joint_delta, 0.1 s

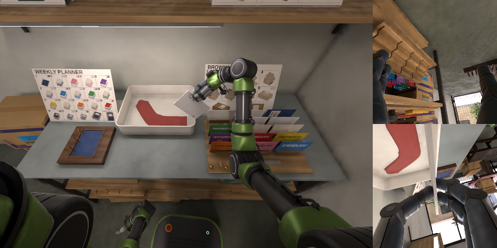R joints -7 38 95 37 -93 -143, 628 24 1048, -25 73 -64, -97 -16 19, 0, tips 0 -8 144, 12 7 146, -12 7 146. L joints 2 -22 69 -42 -88 -1, 159 365 460, 9 49 -87, -89 44 16, 126, tips 0 75 145, 12 -74 147, -12 -74 147. Torso joints 524. Base. Head 6 53. Camera 107 8 1522, 60 6 -80, 10 -100 0

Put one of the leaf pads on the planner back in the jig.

R447504487499555599500t500521488i500484492m500484492 B500500500 E500500
